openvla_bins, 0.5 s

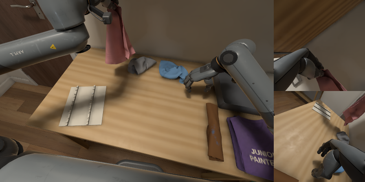R 285 -9 588, 25 60 76, -93 -7 37, 53, tips 17 12 124, 27 81 125, 6 81 125, -16 81 121. L -80 -305 429, 22 -15 96, -21 96 20, 0, tips 15 -37 125, 24 -51 125, 6 -52 125, -13 -48 121. Base. Head 8 55. Camera 578, 0 -57 -82

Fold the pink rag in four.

128 128 128 128 128 128 140 128 128 128 128 128 128 128 128 128 128 128 128 163 149 112 128 143 151 0 128 128 128 128 128 128 128 128 128 128 128 128 128 128 128 128 128
